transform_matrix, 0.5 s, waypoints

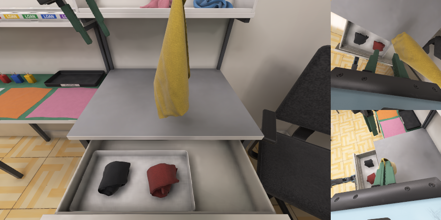R 596 -44 531, 15 70 -70, 99 -11 10, 2. L 587 158 446, 3 -29 -96, 31 -91 29, 34. Base. Head 0 42. Camera 242 0 524, 74 0 -67, 0 -100 0
right matrix: 0.005 0.988 0.152 0.596 0.710 -0.111 0.696 -0.044 0.705 0.104 -0.702 0.531; gripper: 0.002
left matrix: 0.950 0.310 0.030 0.587 0.305 -0.906 -0.293 0.158 -0.064 0.288 -0.956 0.446; gripper: 0.034
base: 0.000 0.000 0.000
head: 0.002 0.732

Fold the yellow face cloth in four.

right matrix: 0.004 0.988 0.153 0.599 0.710 -0.110 0.696 -0.040 0.704 0.105 -0.702 0.539; gripper: 0.000
left matrix: 0.996 0.087 0.002 0.579 0.076 -0.863 -0.499 0.184 -0.042 0.497 -0.867 0.441
